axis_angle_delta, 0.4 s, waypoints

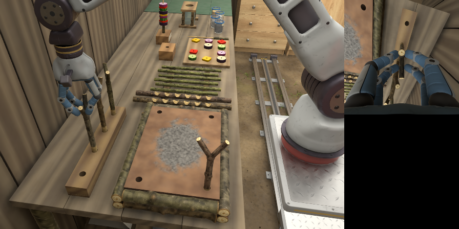R 909 92 1006, -1 0 -100, 96 27 -1, 10, tips 18 -12 147, 18 14 147, -18 13 147, -18 -14 147. Camera 590 629 1435, 12 -78 -62, -99 -16 0

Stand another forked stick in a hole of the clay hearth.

position: 0.0 0.0 0.0; gripper: 0.0; thumb: 0.0 1.2 -0.6; index: 0.0 -1.8 -0.8; middle: 0.0 -1.8 -0.8; ring: 0.0 1.8 -0.8
